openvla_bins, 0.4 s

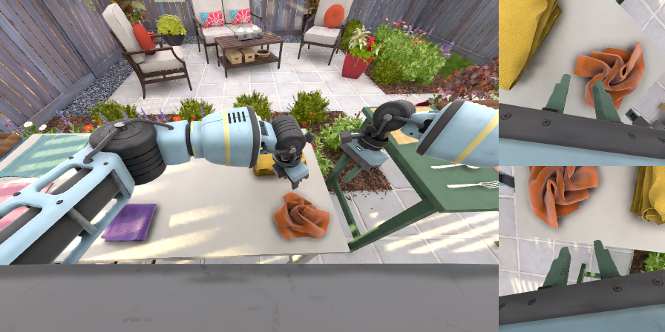R 296 26 545, -24 71 67, -34 -70 62, 36. L 134 47 551, 24 55 80, 44 67 -60, 35. Base. Head 0 52. Camera 1362, 0 -62 -78

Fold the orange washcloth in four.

128 128 128 128 128 128 84 128 128 128 128 128 128 82 129 121 128 128 128
